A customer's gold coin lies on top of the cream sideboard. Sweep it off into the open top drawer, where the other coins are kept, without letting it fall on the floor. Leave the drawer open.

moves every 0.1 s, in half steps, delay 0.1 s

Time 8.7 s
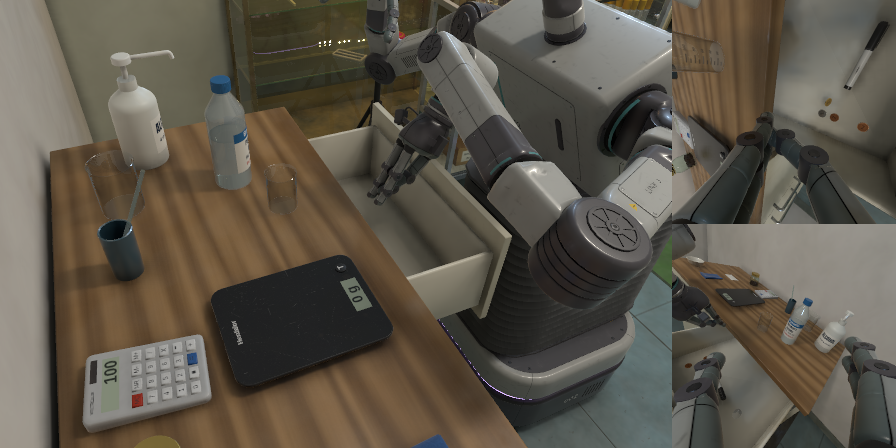C542 R511591507447534422417459539126t500425646i512574647m488574647e539653597 L524640433451583473573556540000t500484641i512480657m488480657e573602358

L490422535511500480500t500481482e497414528
L489438528510500484500t500483484e498438526
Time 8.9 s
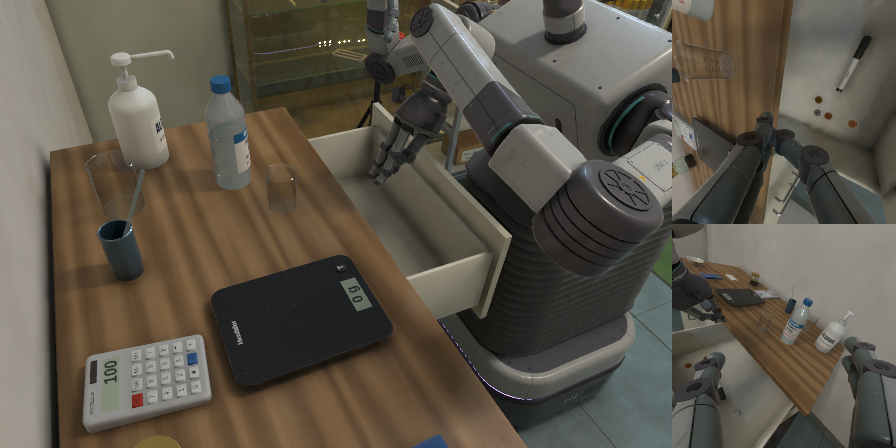C542 R511591508447534422417459539126t500425646i512574647m488574647e539653597 L523629438458588477577548542000t500484641i512480657m488480657e572586363

L493458519507500487500t500482484e502454519
L498480508e502478509
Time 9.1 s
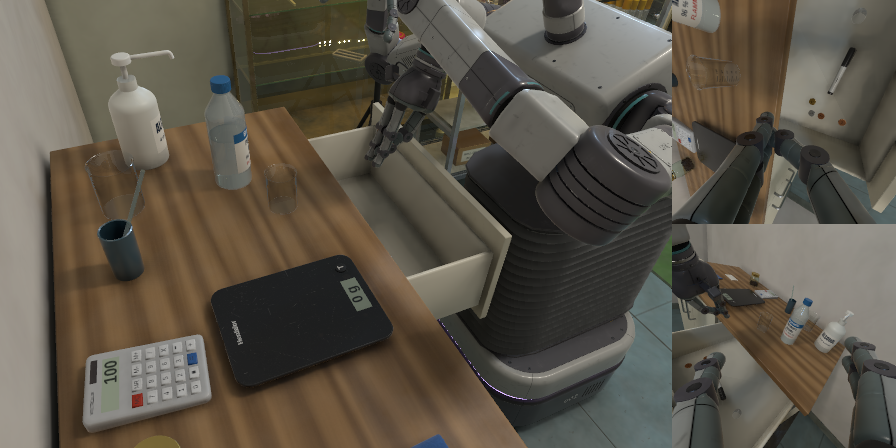C542 R511591508447534422417459539126t500425646i512574647m488574647e539653597 L522624440462590479579543544000t500484641i512480657m488480657e572583364

L500490502502500499500e502494500
Le500502498
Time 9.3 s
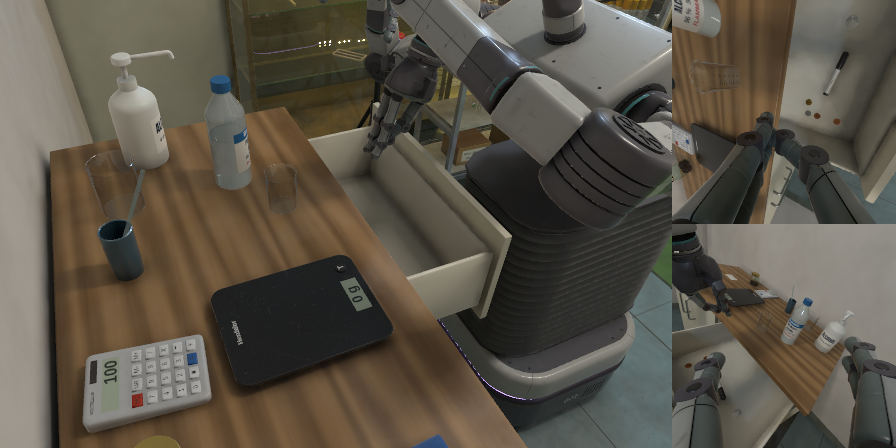C542 R511591508447534422417459539126t500425646i512574647m488574647e539653597 L521622441465591480580540544000t500484641i512480657m488480657e573580365

L502498499
hold
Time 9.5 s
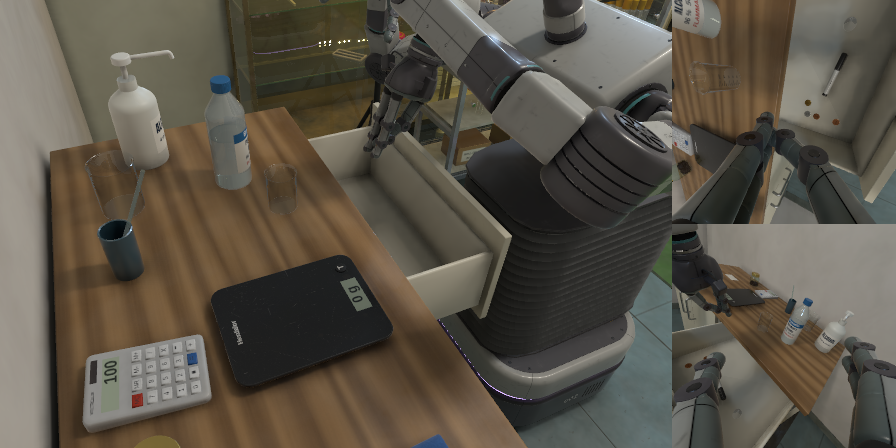C542 R511591507447534422417459538126t500425646i512574647m488574647e539653597 L521622441465592481580540544000t500484641i512480657m488480657e573580365

hold
hold
hold
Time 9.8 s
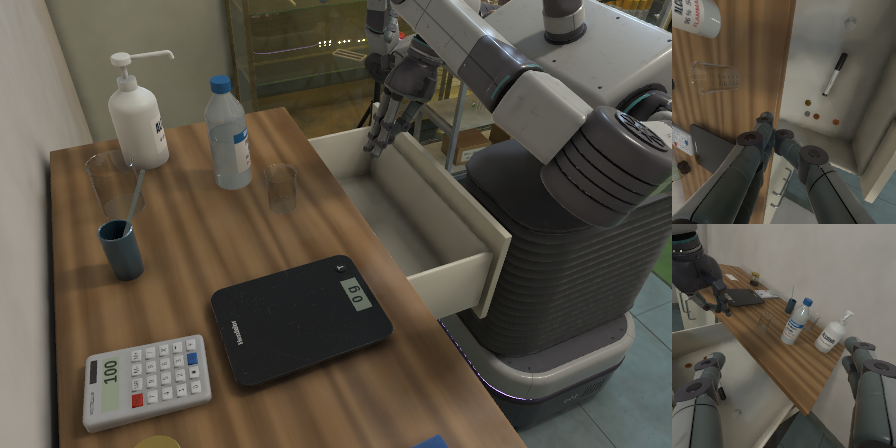C542 R511591508447534422417459539126t500425646i512574647m488574647e539653597 L521622441465592481580540544000t500483641i512480657m488480657e573579365

hold
Lt500484485
Lt500481483
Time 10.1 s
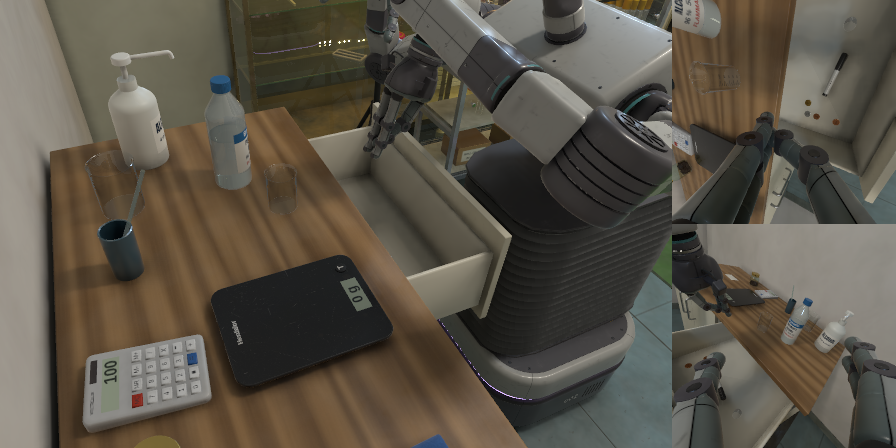C542 R511591508447534422417459539126t500425646i512574647m488574647e539653597 L521622441465592481580540544000t500483641i512480657m488480657e573580365

Lt500482484
Lt500481483
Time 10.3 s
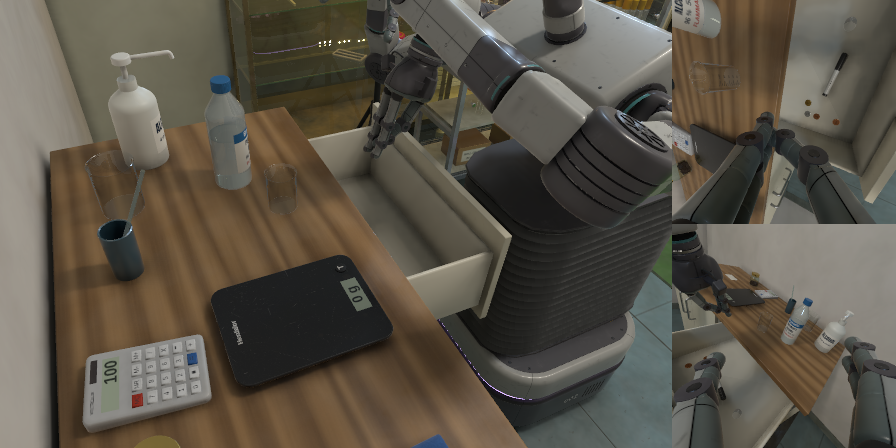C542 R511591508447534422417459539126t500425646i512574647m488574647e539653597 L521622441465592481580540544000t500483641i512481657m488480657e573580365

hold
hold
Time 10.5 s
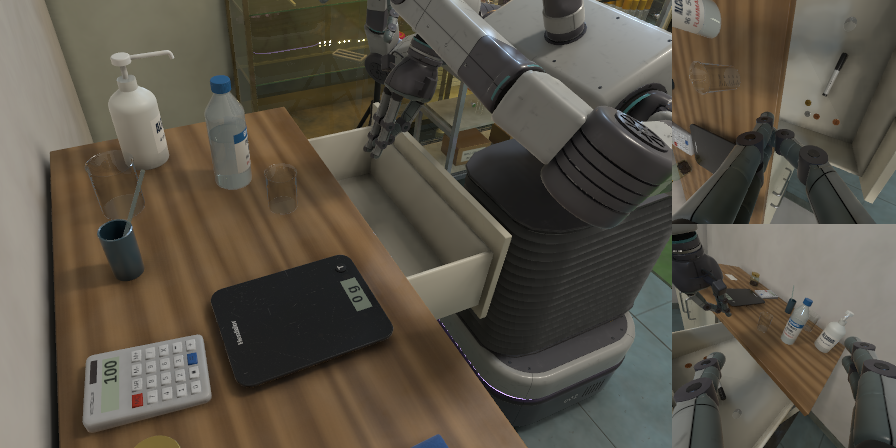C542 R511591508447534422417459539126t500425646i512574647m488574647e539653597 L521622441465592481580540544000t500483641i512480657m488480657e573580365

Lt500481483
hold
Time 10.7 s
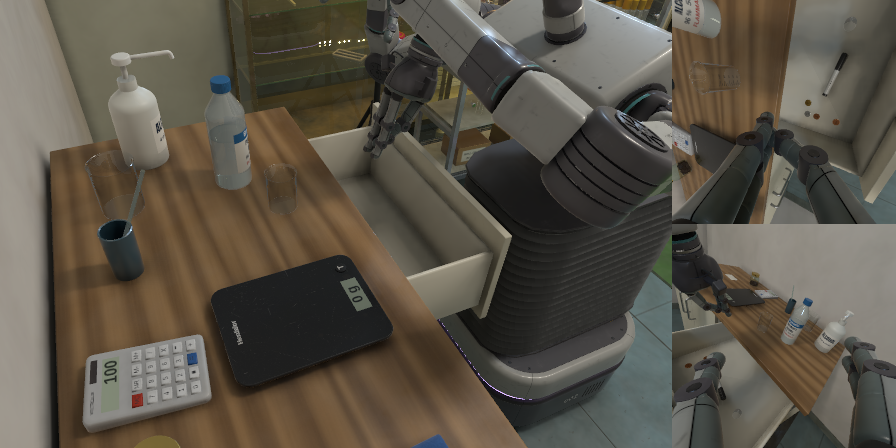C542 R511591508447534422417459539126t500425646i512574647m488574647e539653597 L521622441465592481580540544000t500483641i512480657m488480657e573580365

hold
Lt500484485
hold
hold
hold
hold
Lm500505499
hold
hold
hold
Lt500481483
Lt500483486
Lt500483486
done
